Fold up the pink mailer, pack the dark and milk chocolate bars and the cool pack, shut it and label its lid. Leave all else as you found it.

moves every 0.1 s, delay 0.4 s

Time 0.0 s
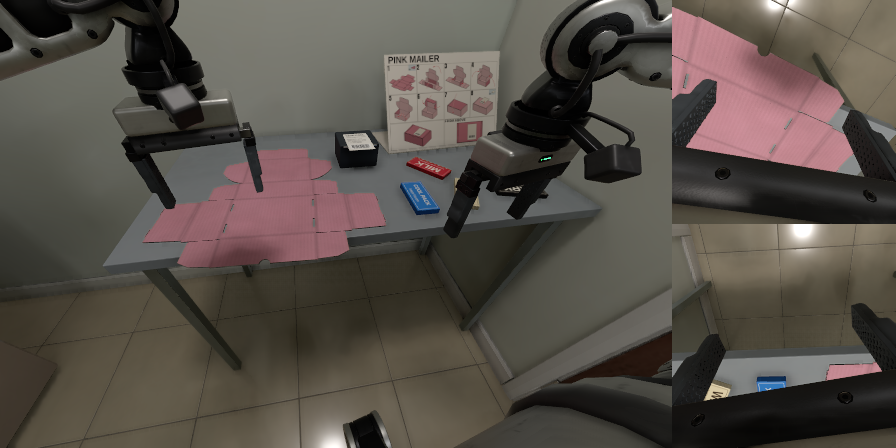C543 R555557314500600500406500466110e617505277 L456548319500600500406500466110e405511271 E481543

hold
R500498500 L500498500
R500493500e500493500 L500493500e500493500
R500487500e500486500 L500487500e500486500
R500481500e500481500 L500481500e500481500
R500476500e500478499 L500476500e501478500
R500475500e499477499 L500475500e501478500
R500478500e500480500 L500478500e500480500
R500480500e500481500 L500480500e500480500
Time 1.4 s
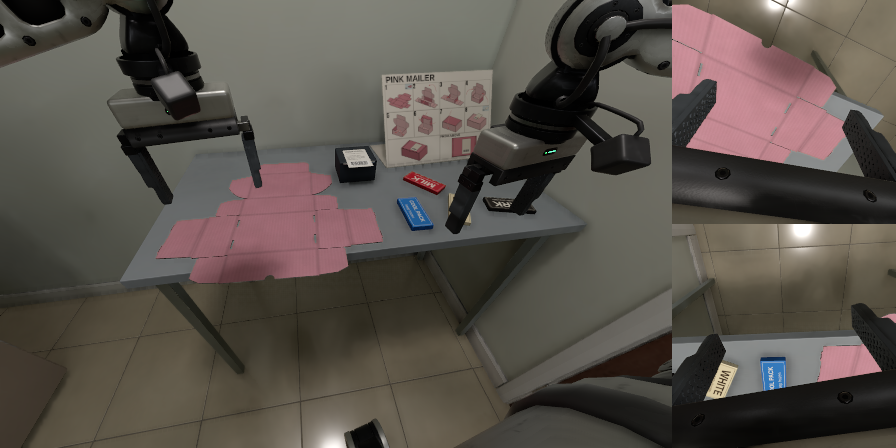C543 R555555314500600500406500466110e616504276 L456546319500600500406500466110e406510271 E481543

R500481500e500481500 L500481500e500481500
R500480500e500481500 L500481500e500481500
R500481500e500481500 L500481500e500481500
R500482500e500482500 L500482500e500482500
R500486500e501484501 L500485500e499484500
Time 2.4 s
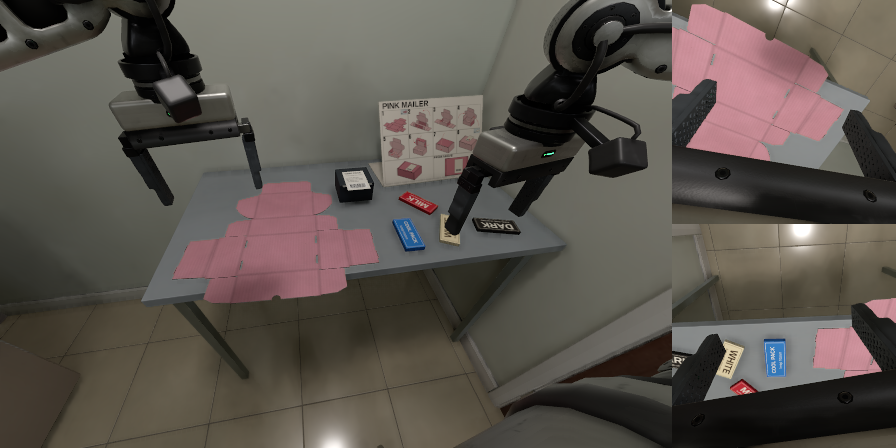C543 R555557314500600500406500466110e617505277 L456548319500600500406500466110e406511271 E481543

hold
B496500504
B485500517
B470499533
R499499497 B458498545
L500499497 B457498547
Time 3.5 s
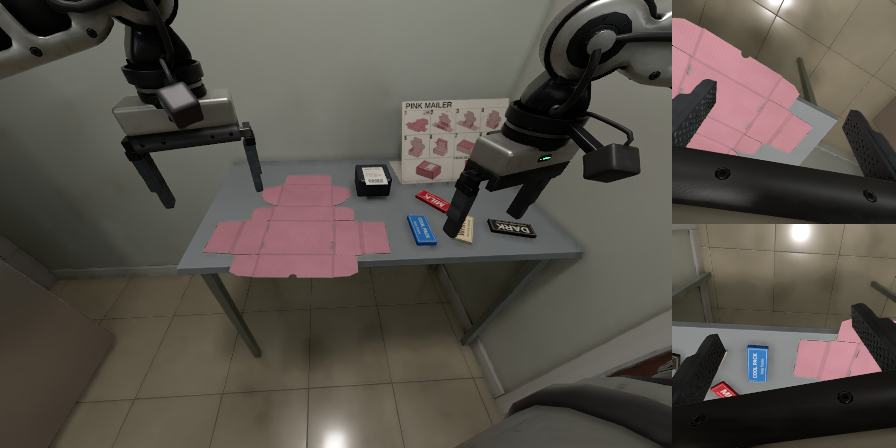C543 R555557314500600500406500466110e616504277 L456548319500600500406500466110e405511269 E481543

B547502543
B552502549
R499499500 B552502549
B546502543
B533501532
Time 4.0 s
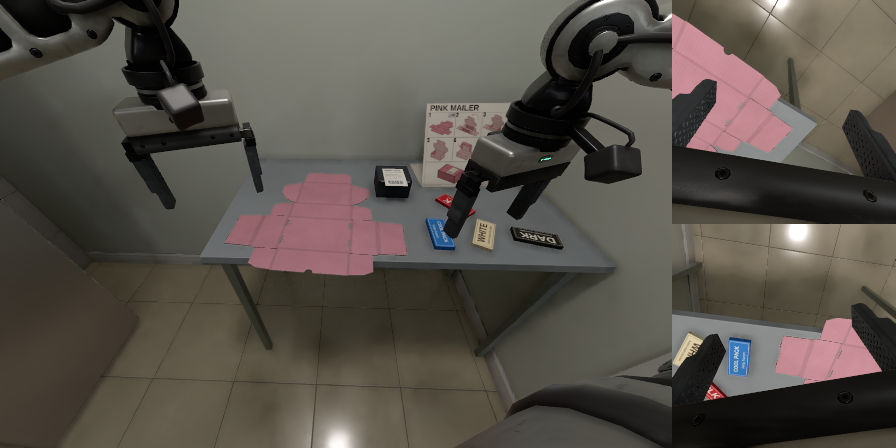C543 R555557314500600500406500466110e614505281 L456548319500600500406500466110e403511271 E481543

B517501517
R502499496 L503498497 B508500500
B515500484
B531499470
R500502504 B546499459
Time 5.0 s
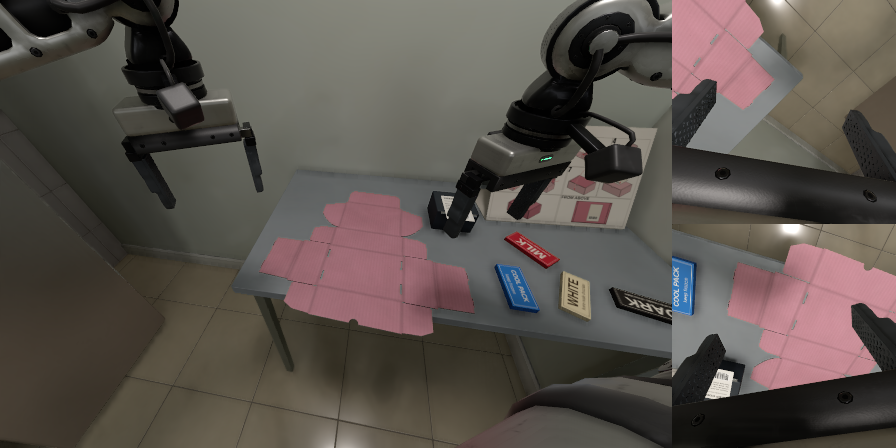C543 R555557314500600500406500466110e617505276 L456548319500600500406500466110e406511270 E481543

R500499498 L500499497 B503500491
B497500484
B495500467
B495500451
R502500500 L502500501 B494500440
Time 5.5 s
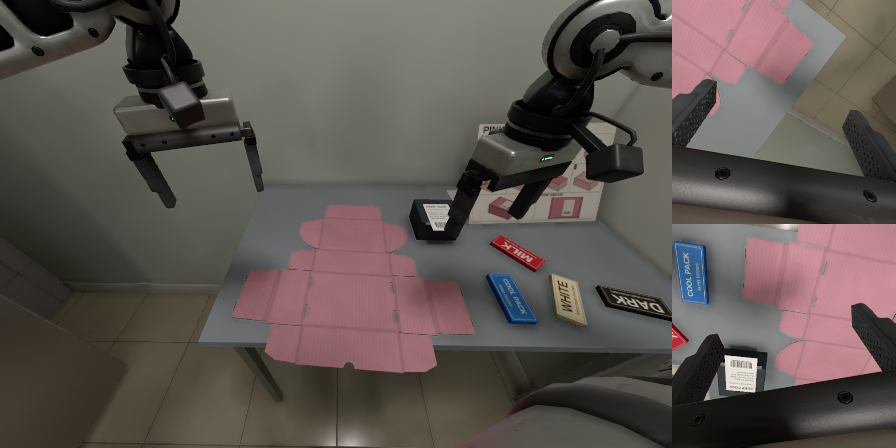C543 R555557313500600500406500466110e617505275 L456548319500600500406500466110e406511270 E481543

B494500434
B494501431
B494501434
B495501442
B496500454
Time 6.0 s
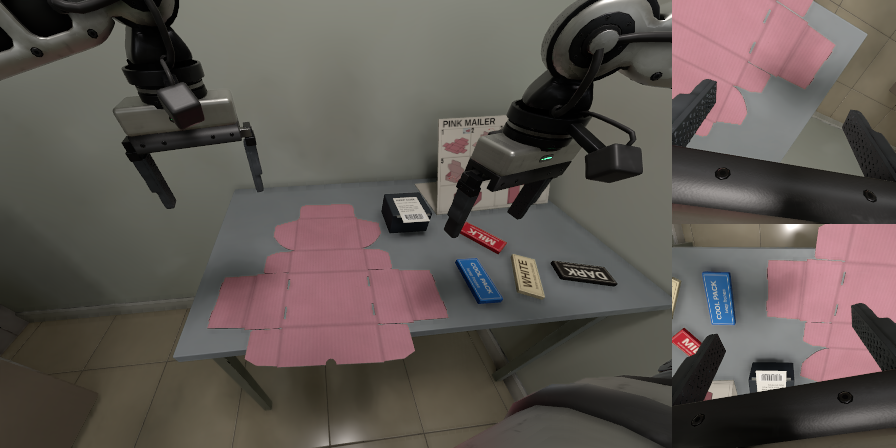C543 R555557314500600500406500466110e619505273 L456548319500600500406500466110e407511273 E481543

R499500500 B497500469
B499500485
R498500500 L498500500
hold
R500500501
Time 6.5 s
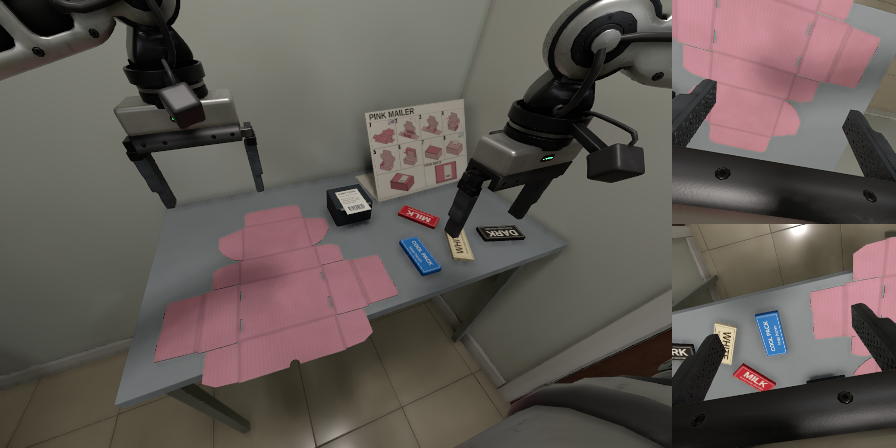C543 R555557314500600500406500466110e617505275 L456548319500600500406500466110e406511272 E481543

hold
hold
hold
E501500
E514504
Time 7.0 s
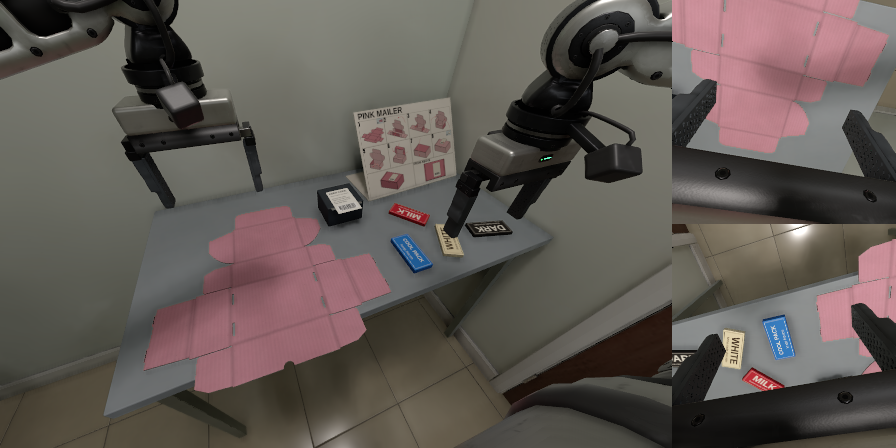C543 R555557314500600500406500466110e617505277 L456548319500600500406500466110e406511271 E481543

E538512
E563520
E573523
E561519
hold
hold
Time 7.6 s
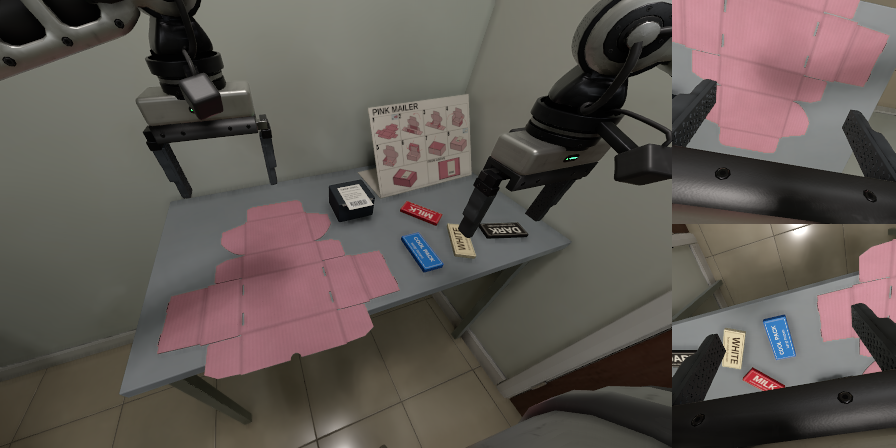C545 R565556307500600500402500478110e622504262 L468547324500600500402500479110e412510283 E488545

hold
hold
hold
hold
hold
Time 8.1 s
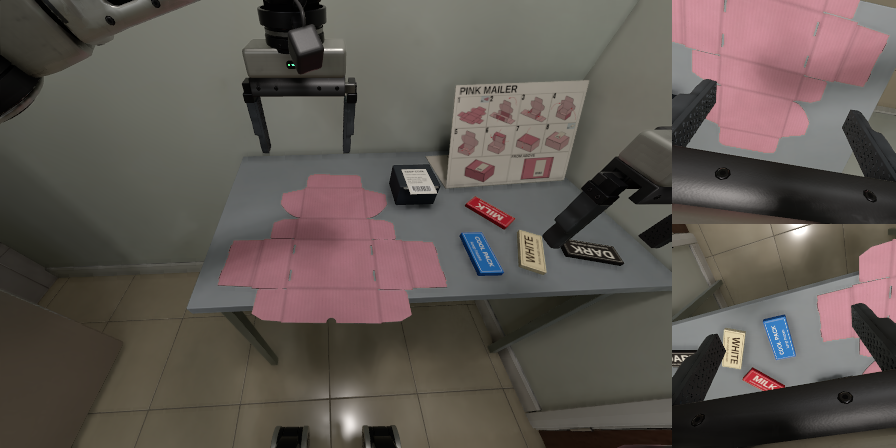C549 R580554292500600500400500499110e626502237 L489546330500600500400500499110e425509301 E500549

hold
L502501499499500499500
L506502496498499497500
L510503494496498494500e499501500
L514504491494498492500e498502500
L517504489493496490500e497504500
L521504485490495488500e498506501
L525502483488494486500e499505501
L528499481486492485500e498508501
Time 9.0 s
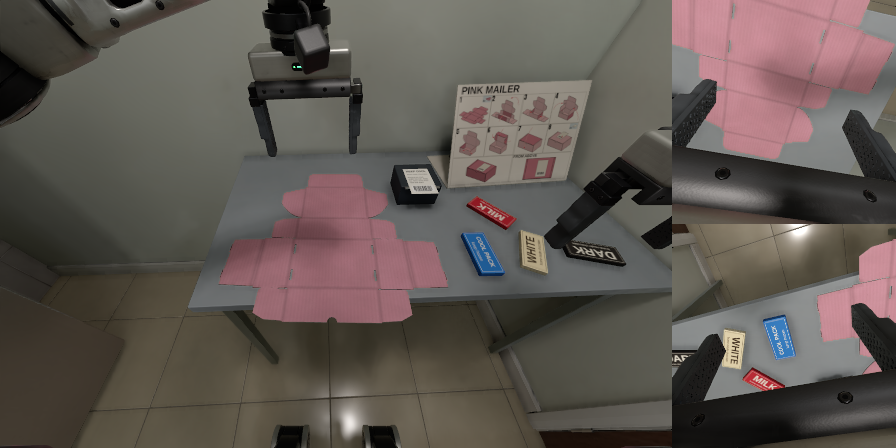C549 R581554292500600500400500500110e626502237 L492547328506600496400506498110e425509301 E500549

L530496480483490483500e497509501
L533491479481489482500e496508500
L534487479478487481500e495510500
L535481481475484481500e495511500
L534475486471482481500e495512500
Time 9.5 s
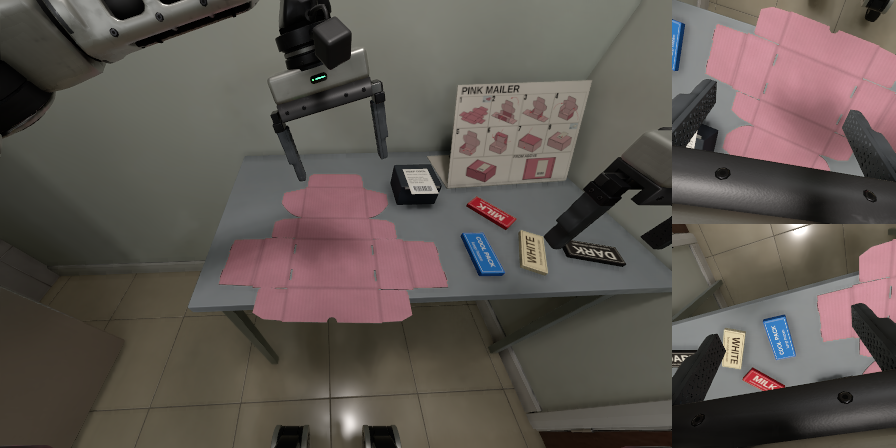C549 R581555292500600500400500500110e626502237 L505548319532592477406528482110e424513302 E500549

L532470492468481482500e496512500
L530466500464479482500e496513500
L526464509461477483500e496514500
L521464519458476485500e494516499
Re500499500 L516467529455476486500e495515499
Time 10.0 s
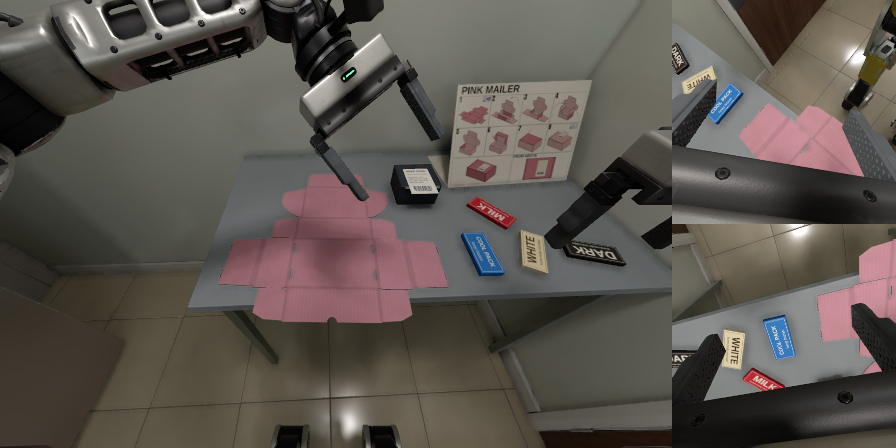C549 R581554292500600500400500500110e626502237 L524538310569558457430539441110e422518302 E500549

L511474540452475488500e495514499
L505485550449475490500e495517498
L498497556446475491500e495515498
L492511559445475493500e494515497
L488528558443476495500e495516497
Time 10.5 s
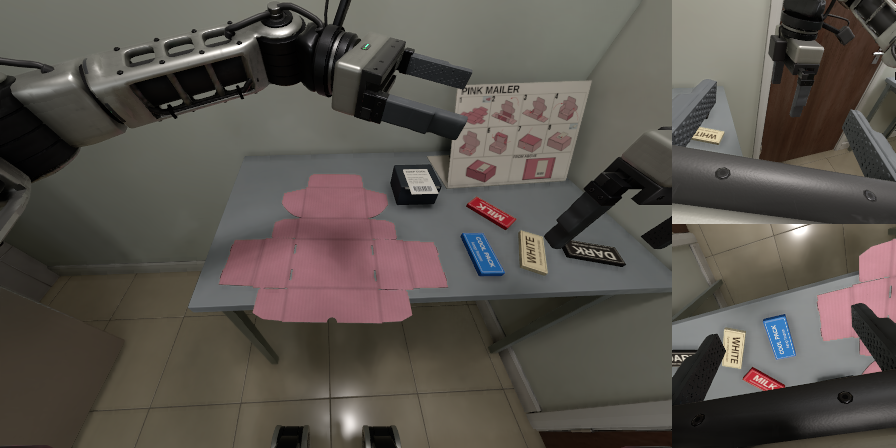C549 R581554292500600500400500500110e626502237 L536518322597498476476481405110e419526302 E500549

L484543554442477495500e496516497
L480560545441478497500
L477572533441478500500
L474579519440479501500
L470578507441478502500
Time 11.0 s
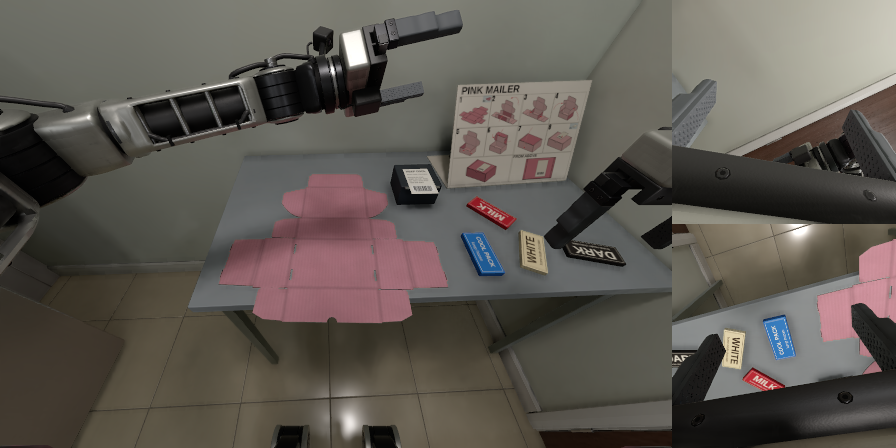C549 R581554292500600500400500500110e626502237 L533525350596488527501410456110e417534300 E500549

L462566502444475502500
L454548502451472502500e489498495
L450535502458470502500e488489496
L450526499462468502500
L451521493465468503500
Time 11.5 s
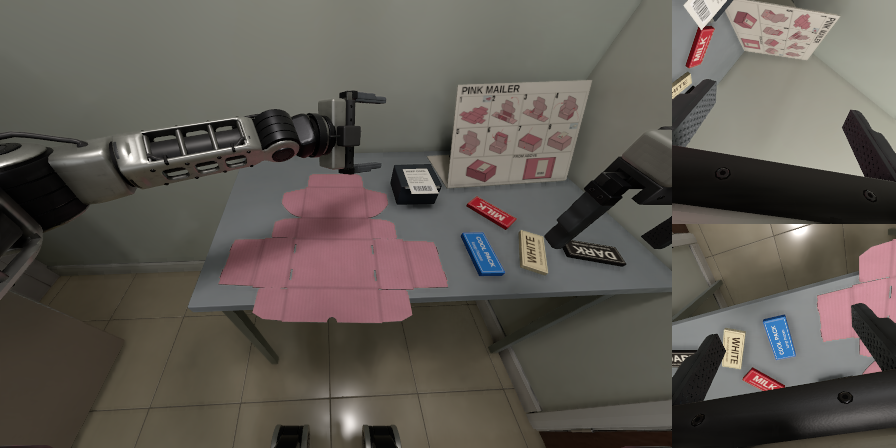C549 R581554292500600500400500500110e626502236 L518564362577537552496422562110e413540297 E500549

L453518489469468503500
L455515486472468504500
L457511483474469504500e491489496
L460507481477471504500
L463505480480473505500
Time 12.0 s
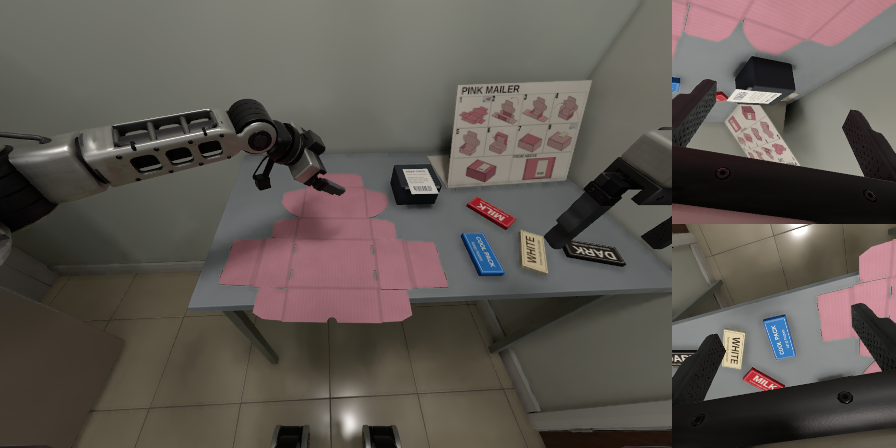C549 R581554292500600500400500500110e626502237 L492581360546577544450481585110e406536295 E500549

L466502480482474506500
L470500481484476506500
L473499482486479506500
L476498483488482506500
L480497485490484505500
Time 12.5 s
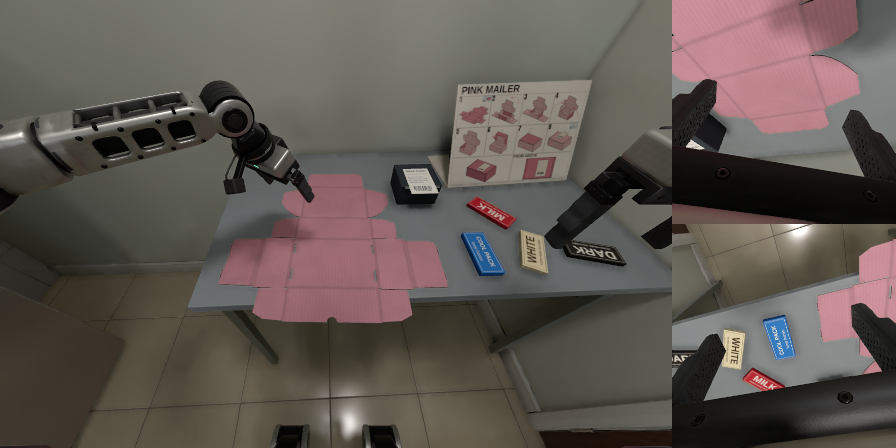C549 R581554292500600500400500500110e626502236 L470585350520595524412506548110e402531292 E500549

L484497487492487504500
L487497490494490504500
L490498492495492503500
L493499495497494502500
L496499497
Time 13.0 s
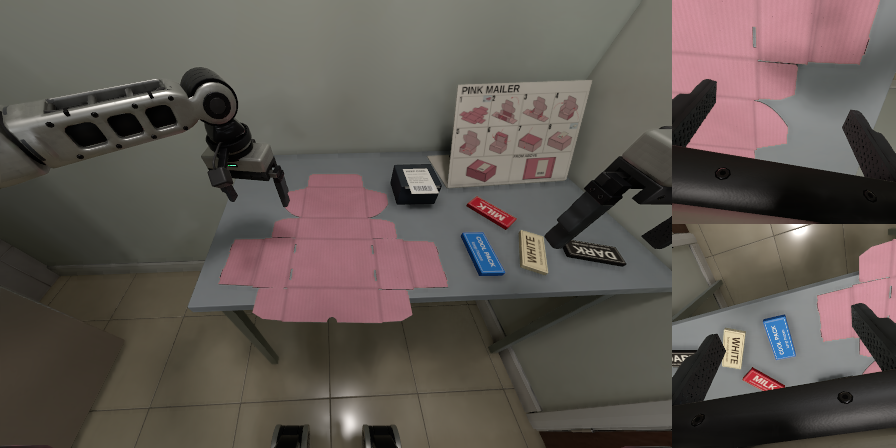C549 R581554292500600500400500500110e626502236 L457584341505600506401504512110e399529290 E500549

hold
hold
hold
hold
R497501500500501502500
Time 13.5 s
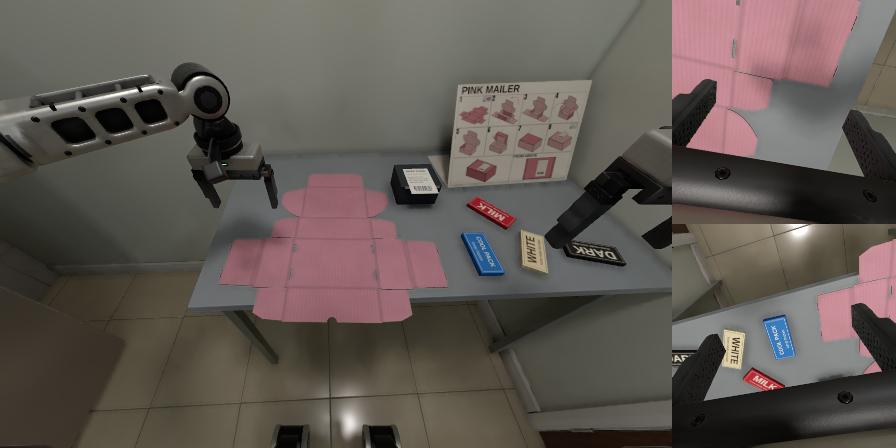C549 R581554292500600500400500500110e626502236 L453583337500600500400500501110e398529290 E500549

R494501501501503504500
R490502502501505507500e501502498
R486503503501506509500e501501498
R482502504501508512500e501504498
R478501505501510515500e502508498
R475500506501513517500e502509498
R471498507500515519500e503510498
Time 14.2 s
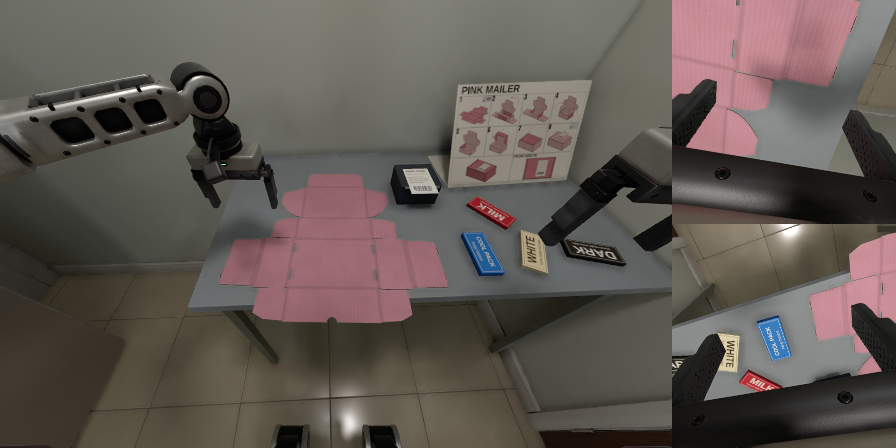C549 R577555293492600501400492505110e627503236 L453583337500600500400500501110e398529290 E500549

R468495509499516522500e503510498
R467491511498518525500e503512497
R467486514496521527500e503513497
R467482516494522529500e503514499
R469477520492523531500e504516499
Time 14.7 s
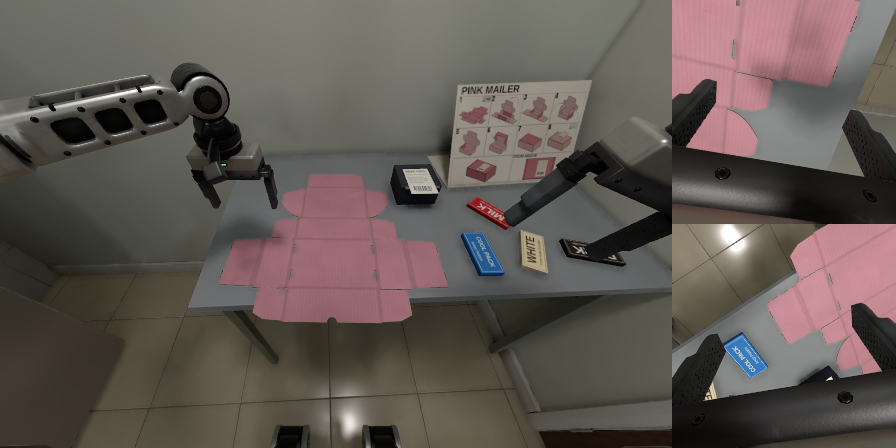C549 R564555296463593507411463527110e628508235 L453583337500600500400500501110e398529290 E500549

R472473522490525534500e502516500
R477470525487526536500 L500501500
R482467529485526537500
R489467532482526538500
R497469535479526539500
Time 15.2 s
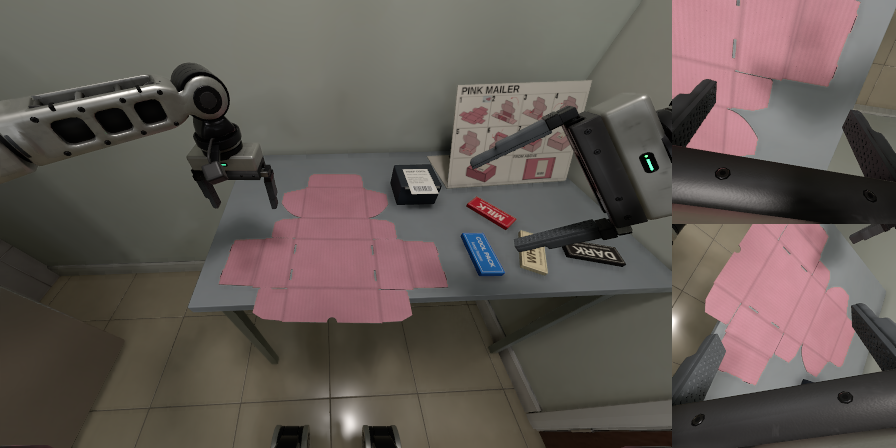C549 R546546304426564522459432561110e629515234 L453583337500600500400500501110e398529290 E500549

R505473537477526541500
R512480539475526542500
R519488539473525541500
R523496539472525541500
R526507537471525541500
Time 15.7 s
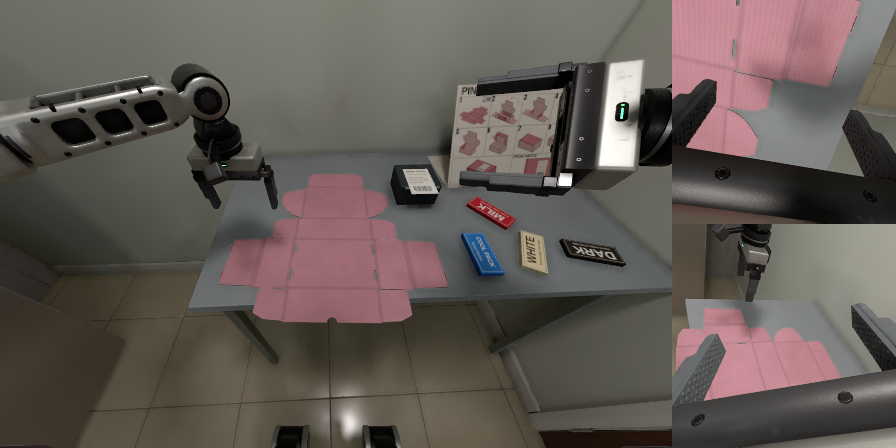C549 R540529321415516549540459582110e630524236 L453583337500600500400500501110e398529290 E500549

R528520534469526541500
R528532529468525539500e497513514
R526541522469525536500e497509515
R523548515469526534500e496508517
R520555506469526531500e495509517
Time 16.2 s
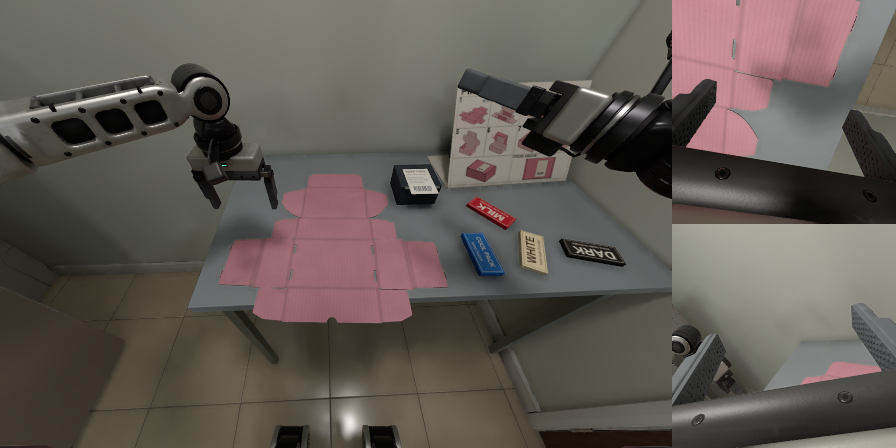C549 R553528343449496586571554545110e629533242 L453583337500600500400500501110e398529290 E500549

R518558497470527527500e495509516
R516561491469528525500e493506520
R511559491468530528500e491507525
R503551496471532531500e488507531
R494542499474532532500e485504534
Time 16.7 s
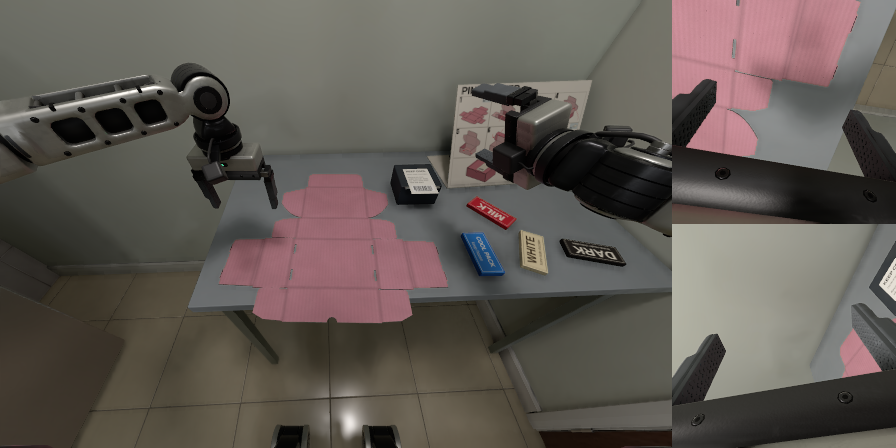C549 R564552350484526595532593480110e627538251 L453583337500600500400500501110e398528290 E500549

R489532499476531529500e484502533
R485525496477530525500e483501531
R482519494478529522500e482498530
R480513494480528519500e482495528
R480509493481526515500e483493525
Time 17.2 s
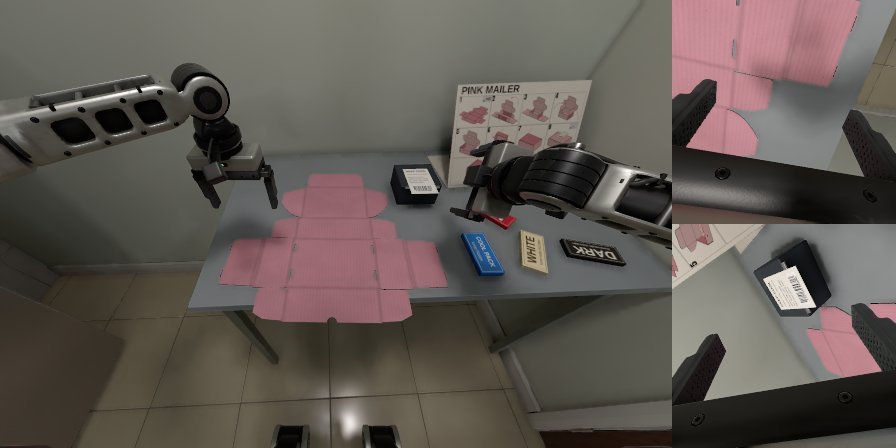C549 R566579347504571570459565437110e620540266 L453583337500600500400500501110e398529290 E500549

R480505491483524512500e482494523
R481501491484522509500e484492520
R482498491485521507500e485490518
R484496491487519505500e485491516
R485495491489516504500e487492513
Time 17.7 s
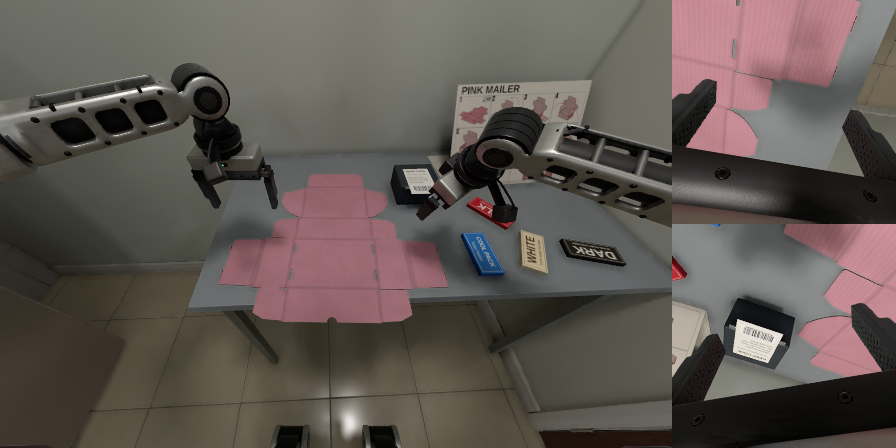C549 R556587344503593536413520455110e610538281 L453583337500600500400500501110e398529290 E500549

R487495492490514503500e487493512
R489494494491512502500e490495509
R491495495493509501500e492495507
R494496496495507500500e493495506
R495497497496505500500e495497504
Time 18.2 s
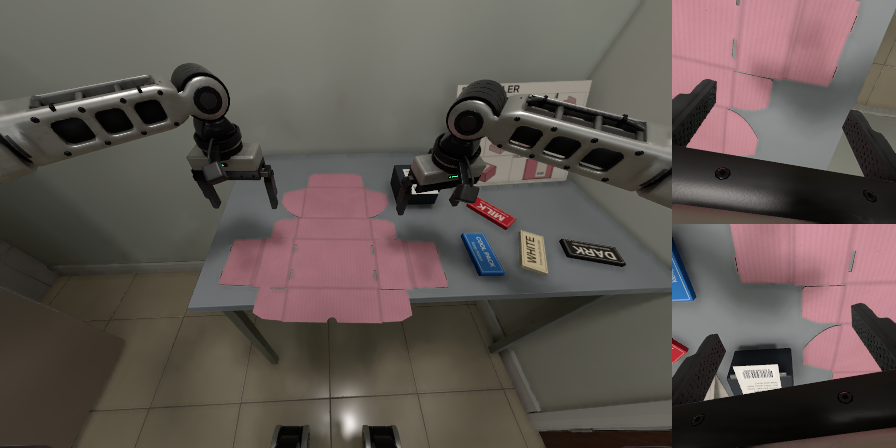C549 R547586339501599511401502486110e603533289 L453583338500600500400500501110e398529290 E500549

R497498498e499498501
hold
R500500500500500500500
hold
hold
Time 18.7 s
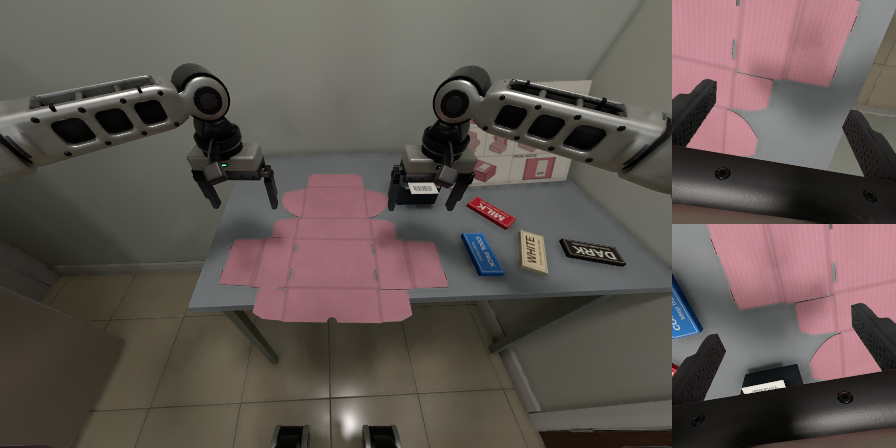C549 R543583337500600500400500501110e599531292 L453583337500600500400500501110e398529290 E500549

R497514509500500502460 L504514509499500499460
R493528519500500504460 L508528519499500497460
R492535524500500504460 L510535523500500496460
R492534523500500504476 L509534522500500496480
R493534520501500504500 L508534520500500496500
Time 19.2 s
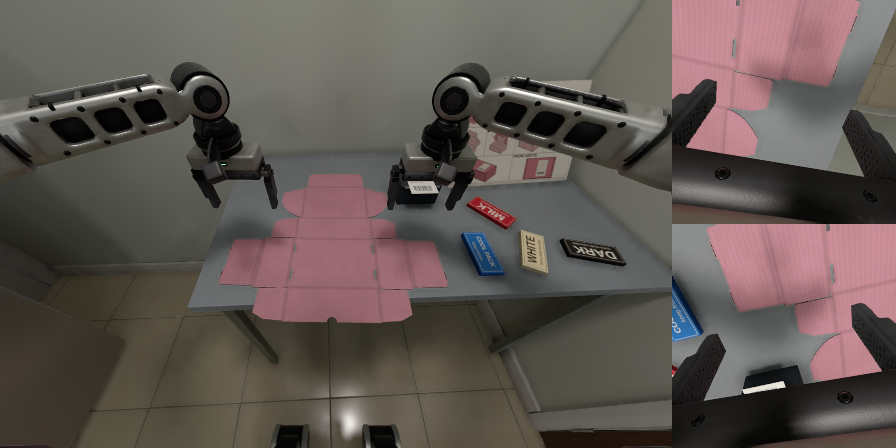C549 R543583337500600500400500501110e599532292 L453583338501600500400501501108e399530291 E500549

R494535519501500504500 L506535519500500496500
R497537517500500504500 L504536517500500496500
R499535514500500504500 L502534514501500496500
R500522508 L500522508
hold
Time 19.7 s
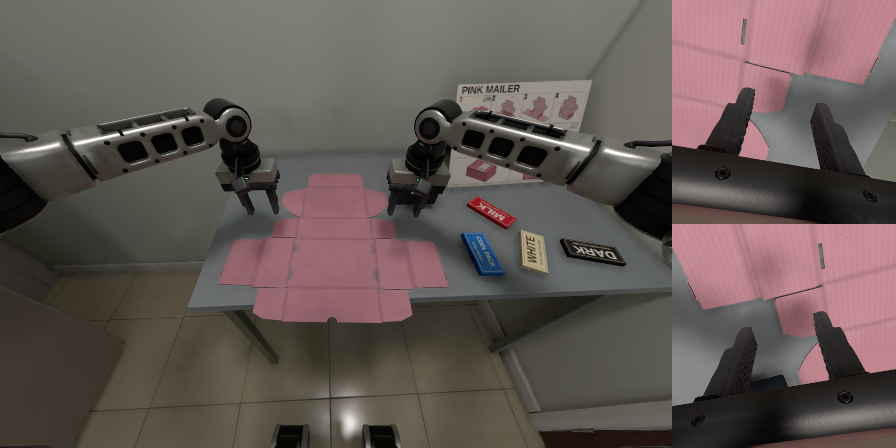C549 R538602348492600500400492501051e590542296 L457602350508600499400508501050e409540295 E500549

R499499500501500500500
hold
hold
hold
R499517500e496504500 L503517500e507505502
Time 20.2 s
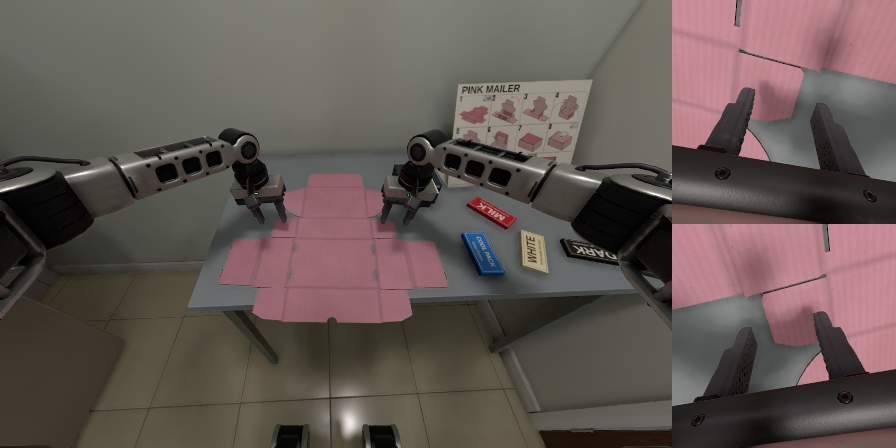C549 R538614353488599500401488501051e587547296 L458614354512599499401512501050e412545296 E500549

R499533501 L505533500e513512503
R499532501 L504532500
R499520500 L501520500
R499509500 L500509500
hold
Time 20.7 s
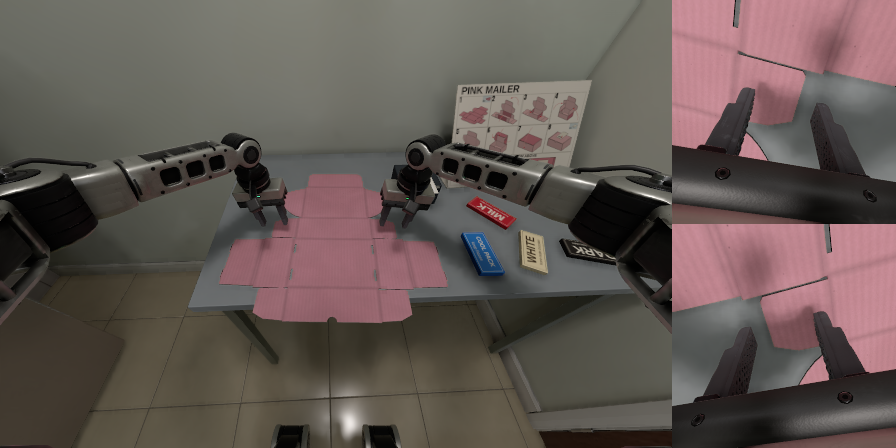C549 R537621354488599500401488501051e585549296 L459621354512599499401512501050e415547296 E500549

hold
R491506499500500499504 L508506499499500501504
R484503499500500498500 L515503498499500502500
R485499499499499501500 L514499498
R490494499500500504500 L510494498500500497500
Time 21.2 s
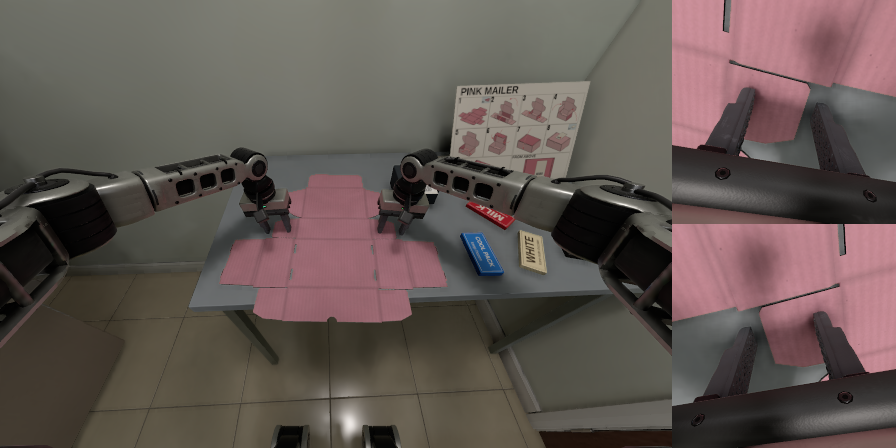C549 R537624354489599500401489501051e583551297 L459624355511599500401511501049e417549297 E500549

R490482499500500505500 L510482499500500496500
R489473499500500505500 L511473500500500495500
R498482500 L502482500
R511499499500499503500 L489499500500501496500
R514515500500500502500 L486515500
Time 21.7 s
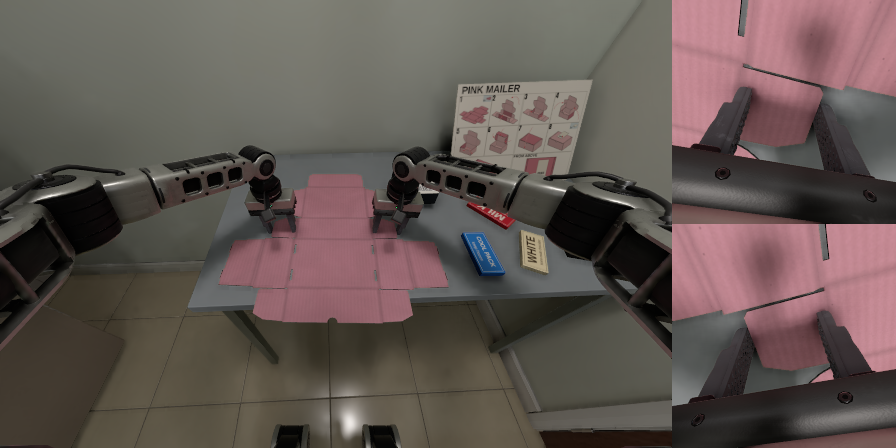C549 R534621353491600500400491502057e581550298 L463621354508600499400508500055e418548297 E500549

R507522499 L493522500
R495517500 L505517500
R487504500e492499503 L513504500
R483484501501500502500 L517484500500500499500
R482470501500500503500 L518470500500500497500e499485505
